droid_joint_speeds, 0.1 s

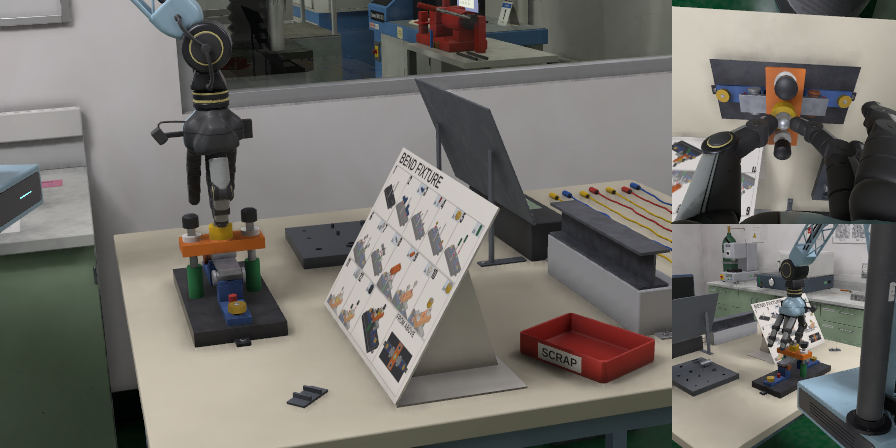R joints 20 19 24 123 -12 40 -99, 578 8 174, 0 -1 -100, -35 93 -1, 14, tips 0 -20 176, 30 107 170, 0 17 178, -30 107 170. Torso joints 474. Base. Camera 1009 -1709 642, -13 95 -27, 99 12 -4

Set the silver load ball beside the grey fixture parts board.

[0.00, 0.00, 0.00, 0.00, 0.00, 0.00, 0.00, 1.00, 0.000, 0.000, 0.000, 0.000, -0.024, 0.009, 0.000, 0.000, 0.000, 0.000, -0.024, 0.014, 0.000, 0.000, 0.000, 0.00]
